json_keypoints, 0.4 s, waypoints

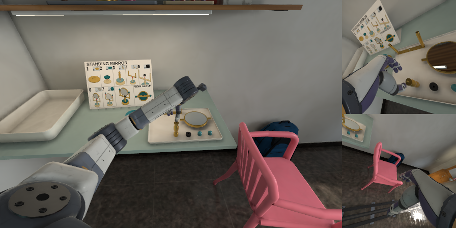R 419 -269 304, 0 0 -100, 99 17 0, 96, tips 15 -12 123, 21 106 124, 4 106 125, -13 107 122, -28 104 102. L 605 390 123, 1 0 -100, -38 -92 0, 40, tips 15 -20 124, 24 -75 125, 6 -75 124, -10 -40 66, -21 -39 59. Base. Head 36 36. Camera 121 51 568, 65 47 -59, 59 -81 0
{"right": {"points": [418.7, -269.1, 423.8, 361.8, -279.0, 303.7, 476.1, -259.3, 303.9], "thumb": [14.9, -12.1, 123.1], "index": [21.1, 105.7, 124.2], "middle": [4.0, 106.3, 125.3], "ring": [-12.5, 106.7, 121.6], "little": [-28.1, 104.4, 102.2]}, "left": {"points": [604.4, 389.8, 243.0, 593.5, 362.1, 122.9, 616.5, 417.9, 123.1], "thumb": [15.2, -19.6, 123.9], "index": [23.7, -74.7, 124.8], "middle": [6.2, -75.3, 124.3], "ring": [-9.8, -40.2, 65.6], "little": [-21.3, -38.9, 59.3]}, "base": [0.0, 0.0, 0.000], "head": [0.629, 0.632]}

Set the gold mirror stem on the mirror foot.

{"right": {"points": [419.0, -269.3, 424.1, 362.2, -279.1, 303.9, 476.5, -259.3, 304.2], "thumb": [14.9, -12.0, 123.1], "index": [21.1, 105.6, 124.3], "ring": [-12.6, 106.7, 121.6]}, "left": {"points": [606.3, 371.2, 247.0, 596.4, 341.0, 127.0, 616.3, 401.4, 127.0], "thumb": [15.1, -17.4, 124.0], "index": [23.7, -76.5, 125.5], "middle": [6.2, -76.8, 124.5], "ring": [-9.8, -40.3, 66.6], "little": [-21.1, -38.8, 60.0]}, "base": [0.0, 0.1, 0.001], "head": [0.627, 0.632]}
